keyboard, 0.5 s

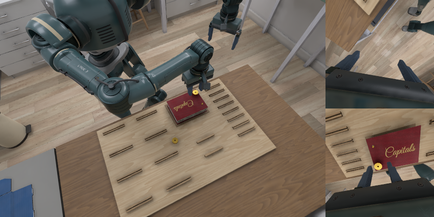R 91 610 435, -1 100 -1, -91 -1 -41, 42. L 234 580 683, 0 100 -1, -81 1 59, 110. Base. Camera 700, -7 86 50, 100 8 0

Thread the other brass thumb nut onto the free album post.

R> a35 r1 s75 i1 q59 j1
